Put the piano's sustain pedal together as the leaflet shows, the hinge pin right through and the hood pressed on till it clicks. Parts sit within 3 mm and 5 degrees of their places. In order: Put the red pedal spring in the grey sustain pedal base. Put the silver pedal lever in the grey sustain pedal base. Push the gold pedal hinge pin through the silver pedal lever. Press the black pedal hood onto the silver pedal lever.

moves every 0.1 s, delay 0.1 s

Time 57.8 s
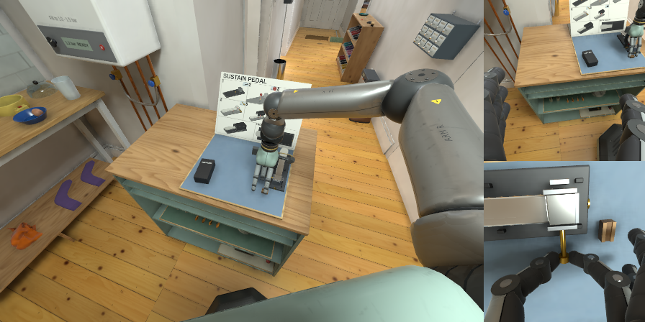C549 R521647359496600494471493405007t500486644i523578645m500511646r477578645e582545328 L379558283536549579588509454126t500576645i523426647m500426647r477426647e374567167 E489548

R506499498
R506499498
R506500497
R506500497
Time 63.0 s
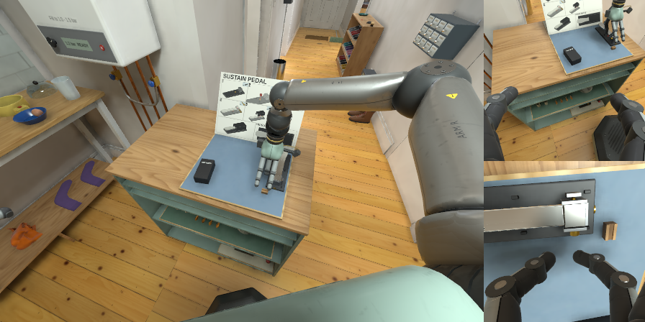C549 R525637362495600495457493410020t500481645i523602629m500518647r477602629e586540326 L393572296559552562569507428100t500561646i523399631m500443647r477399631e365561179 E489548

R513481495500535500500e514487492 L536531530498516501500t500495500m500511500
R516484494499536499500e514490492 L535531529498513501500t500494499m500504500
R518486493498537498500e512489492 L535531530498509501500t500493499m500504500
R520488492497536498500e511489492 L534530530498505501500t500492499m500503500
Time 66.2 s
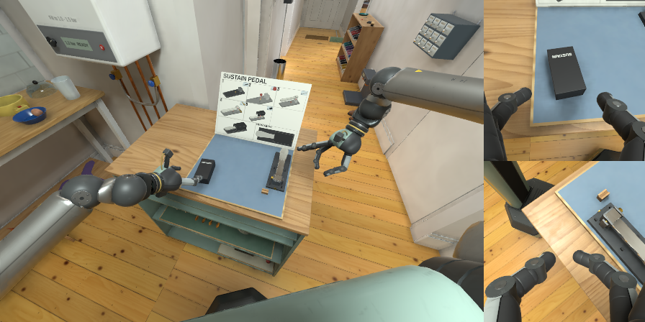C549 R572621346444576468448498585020t500481645i523602629m500518647r477602629e625543296 L453632352527563573594500465077t500548645i523403634m500454647r477403634e382613249 E489548

R532501486490523524500 L516518517499488501500i500496497r500496497e541532504
R526501487492521523500 L509515513500492500500e529520500
R520500489494517519500 L503509508500496500500e516511499
R514500492497512514500 L500504502i500496496r500496496e506504500
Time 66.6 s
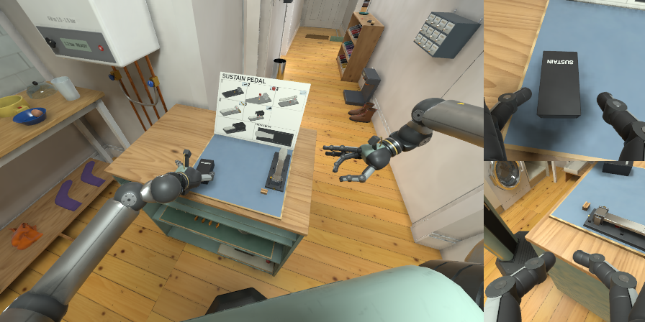C549 R584622341413547483481500598020t500481645i523602629m500518647r477602629e633552283 L458640360516564575598500480077t500548645i523401633m500454647r477401633e394623250 E489548

R507500495499506508500
R502500497499502503500 Li500496497r500496497
hold
R499499499500500500500
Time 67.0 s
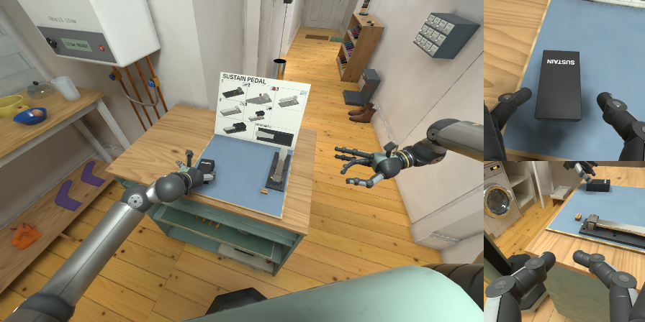C549 R587622340408537489489500599020t500481645i523602629m500518647r477602629e634554280 L458641360515564575598500480077t500548645i523399631m500454647r477399631e395623250 E489548

hold
hold
hold
R497498498 L499498498
hold
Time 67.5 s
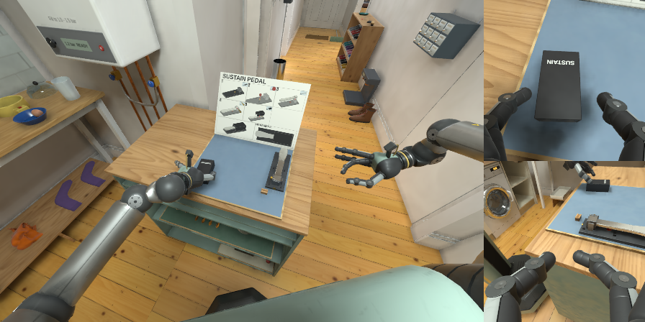C549 R587622340408537490489500599020t500481645i523602629m500518647r477602629e635554280 L458641360515564575598500480077t500548645i523397629m500454647r477397629e395623250 E489548

hold
hold
L499501504501499500500
L499503510501498500500e508504503
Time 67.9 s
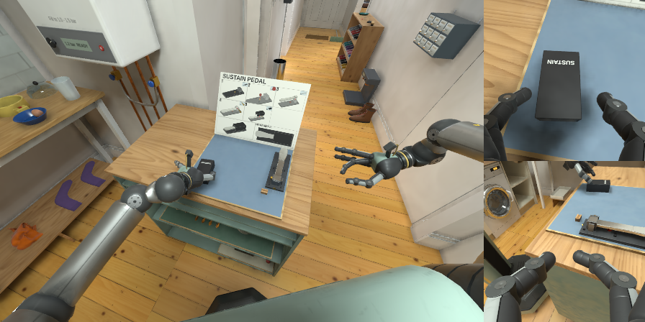C549 R587622340408537490489500599020t500481645i523602629m500518647r477602629e635554279 L458641362514563576598501481077t500548645i523397629m500454647r477397629e395623250 E489548

L498505513500498500500e513507504
L499508513500498499500e509504505
L499509509
L498509504
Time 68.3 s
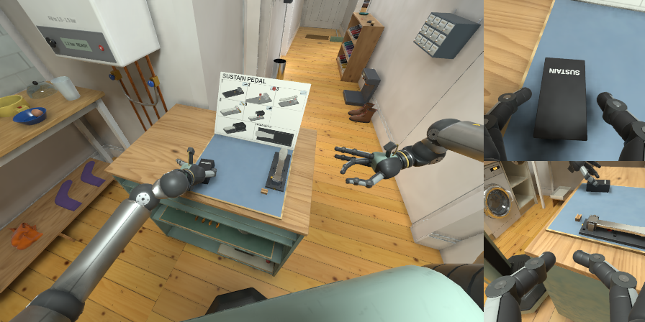C549 R587622340408537489489500599020t500481645i523602629m500518647r477602629e635554279 L458645367513564576599500484077t500548645i523397629m500454647r477397629e398625251 E489548

L498507501
L499505500
hold
L500500499
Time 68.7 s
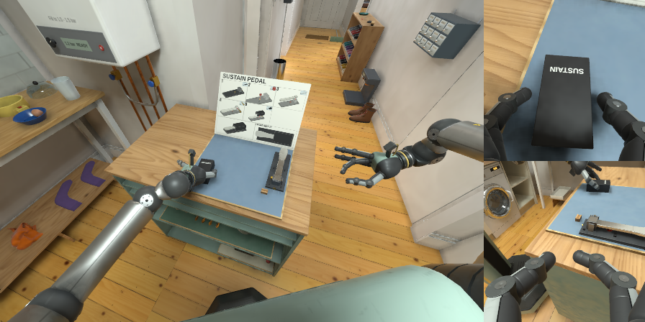C549 R587622340408537490489500599020t500481645i523602629m500518647r477602629e635554279 L458647367513563576599500484077t500548645i523397629m500454647r477397629e398624251 E489548

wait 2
Lt500499500m500501500
Lt500496500m500505500
L499499499
Lm500505500
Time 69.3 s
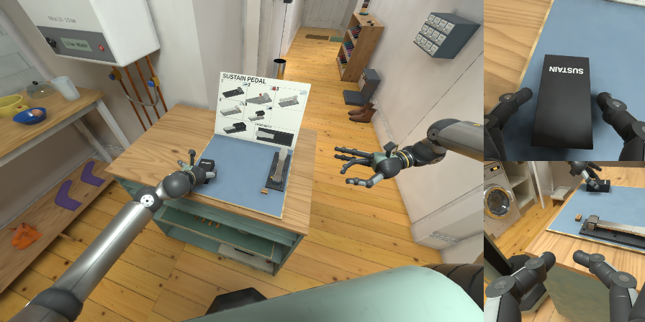C549 R587622340408537489489500599020t500481645i523602629m500518647r477602629e635554279 L458647367513563576599500484071t500546645i523397629m500457647r477397629e398624251 E489548

Lt500497500m500505500
Lt500497500m500505500
Lt500496500m500505500
Lt500496500m500505500
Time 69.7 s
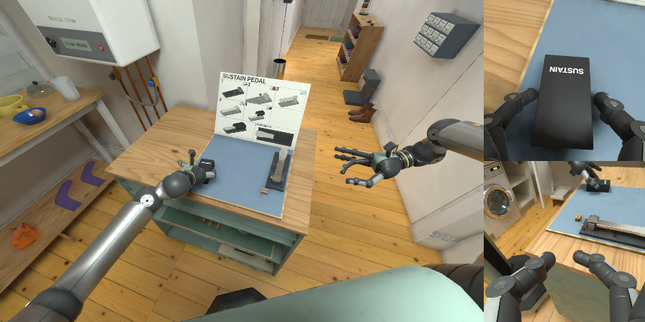C549 R587622340408537489489500599020t500481645i523602629m500518647r477602629e635554279 L458647367513563576599500484063t500543645i523397629m500462647r477397629e398624251 E489548

Lt500495500m500505500
Lt500495500m500505500
Lt500495500m500505500
Lt500495499i500501501m500508498r500501501
Lt500483497i500505504m500526493r500505504
Lt500472492i500506505m500541483r500506505
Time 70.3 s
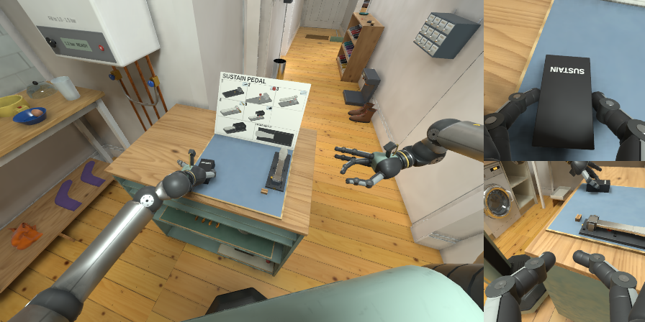C549 R587622340408537489489500599020t500481645i523602629m500518647r477602629e635554279 L458647367513563576599500484053t500538645i523399631m500467646r477399631e398624251 E489548

Lt500468490i500506505m500545480r500506505
Lt500467489i500506505m500546479r500506505
Li500506505r500506505
Lt500468490i500507505r500507505
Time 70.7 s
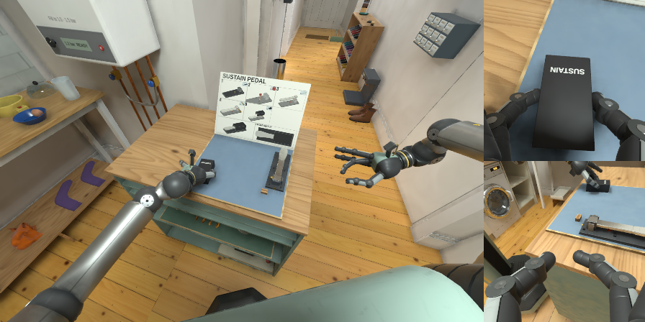C549 R587622340408537489489500599020t500481645i523602629m500518647r477602629e635554279 L458647367513563576599500484052t500537645i523405636m500467646r477405636e398624251 E489548

Li500507504r500507504
L499498499i500507504r500507504
L500493499i500507504r500507504
L502488498i500507504r500507504
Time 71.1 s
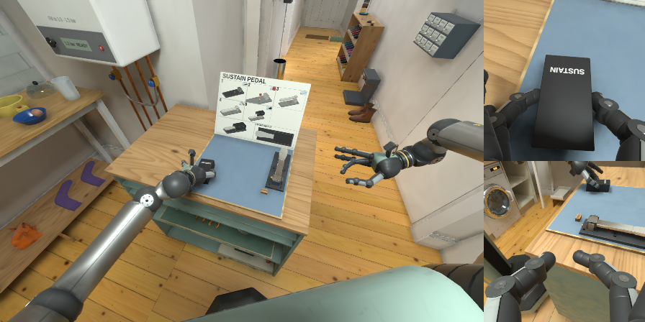C549 R587622340408537489489500599020t500481645i523602629m500518647r477602629e635554279 L458645367513563576599500484052t500537645i523414641m500467646r477414641e398625251 E489548

L505484498i500507504r500507504
L509481498
L519477498500501500500i500504502r500504502
L529476496e531508512
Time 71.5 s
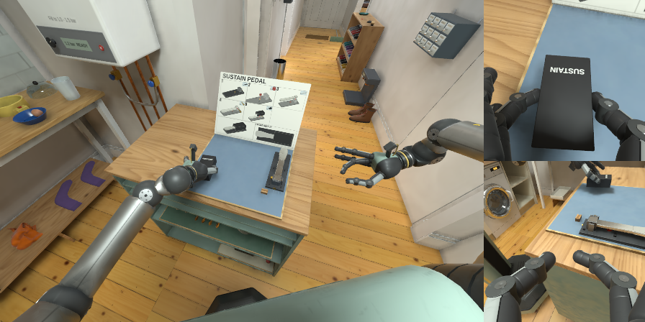C549 R587622340408537489489500599020t500481645i523602629m500518647r477602629e635554279 L464636367514563576598500483052t500537645i523420644m500467646r477420644e404626254 E489548

L539477495500502500500e533507514
L546480494500503500500
L550483494500503501500
L551487495500503500500
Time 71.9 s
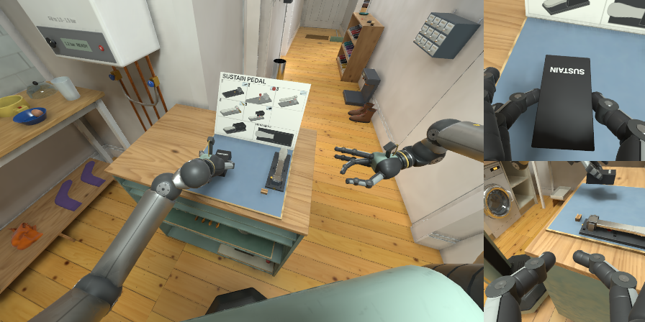C549 R587622340408537489489500599020t500481645i523602629m500518647r477602629e634554279 L485629365516564575598500479052t500537645i523421645m500467646r477421645e417628262 E489548

L552491494500503500500
L552494494500503500500
L552496494501503499500
L552499494501504499500
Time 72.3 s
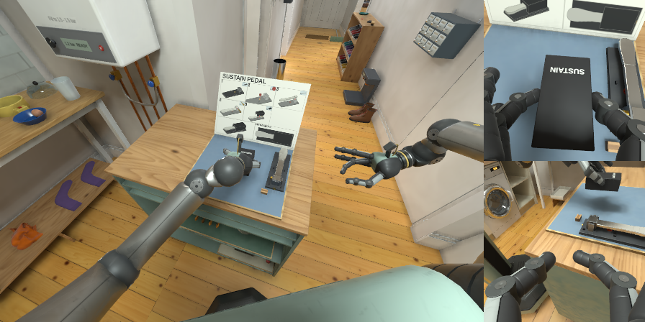C549 R587622340408537489489500599020t500481645i523602629m500518647r477602629e634554279 L506627363519563575597500475052t500537645i523421645m500467646r477421645e425622273 E489548

L552502493500504500500
L550505494500503500500
L543508495500503500500
L534511495
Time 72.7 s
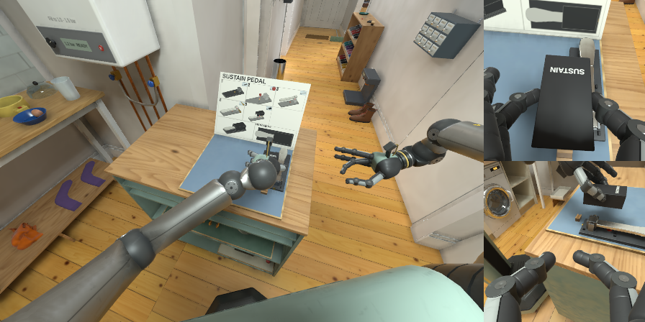C549 R587622340408537489489500599020t500481645i523602629m500518647r477602629e634554279 L528629361522564574596501470052t500537645i523421645m500467646r477421645e435617281 E489548

L522512496500501499500e515498503
L512512497500501499500
L504508497
L500501498
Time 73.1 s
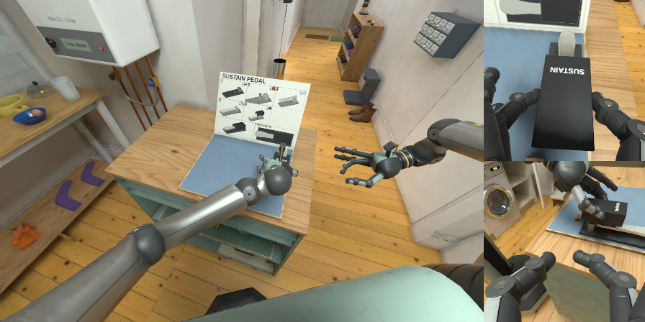C549 R587622340408537490489500599020t500481645i523602629m500518647r477602629e634554279 L535634360524564573595500469052t500537645i523421645m500467646r477421645e439616282 E489548

hold
hold
L499500499
L498501500
L497503500
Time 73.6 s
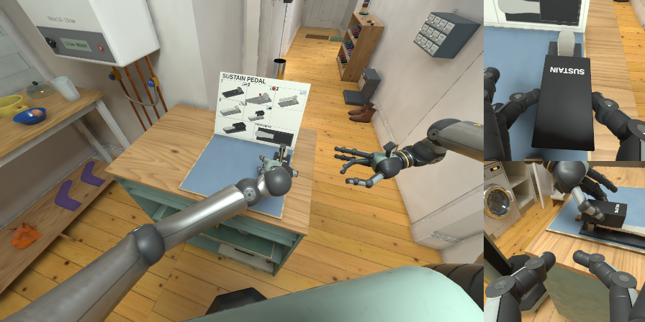C549 R587622340408537489489500599020t500481645i523602629m500518647r477602629e634554279 L534635361524564573595500469052t500537645i523421645m500467646r477421645e439616282 E489548

L497503500
L498504500500499500500
L499504499
L499503499
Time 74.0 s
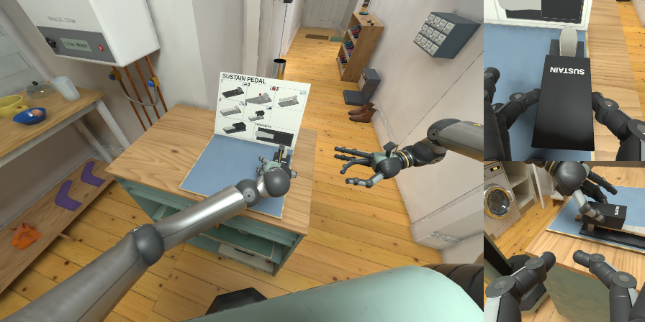C549 R587622339408537489489500599020t500481645i523602629m500518647r477602629e634554279 L534637361523564574595500470052t500537645i523421645m500467646r477421645e438616282 E489548

L499503499
L499504499
L499504498
L499504498
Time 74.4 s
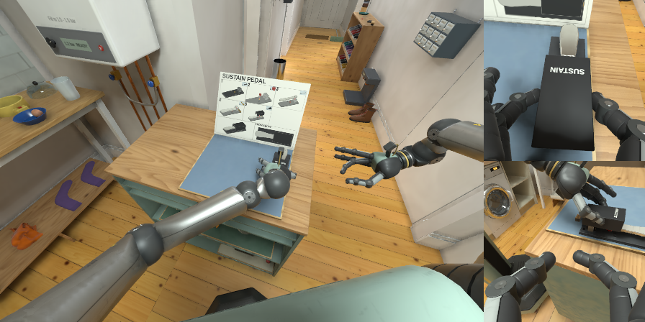C549 R587622340408537489489500599020t500481645i523602629m500518647r477602629e634554279 L534639361523564574595500470052t500537645i523421645m500467646r477421645e438616282 E489548

L499503499
L499503499
L500504499
L500503499
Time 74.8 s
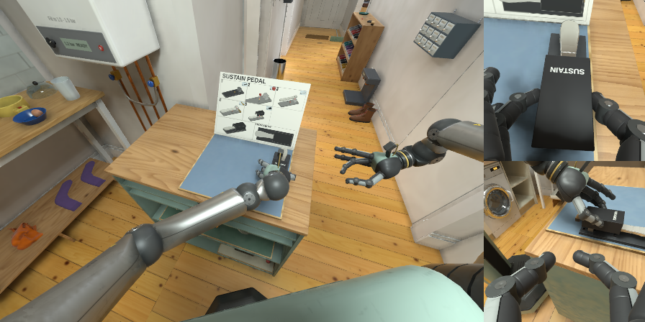C549 R587622340408537489489500599020t500481645i523602629m500518647r477602629e634554279 L534641361523564574595500470052t500537645i523421645m500467646r477421645e438616282 E489548

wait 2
L499499498
L499501498
L499503498
L499504499
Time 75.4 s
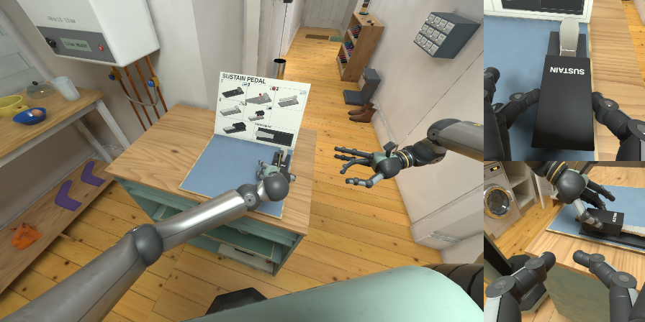C549 R587622340408537489489500599020t500481645i523602629m500518647r477602629e634554279 L534643361523564574595500470052t500537645i523421645m500467646r477421645e437616282 E489548

L499503499
L499503499
L499504499
hold
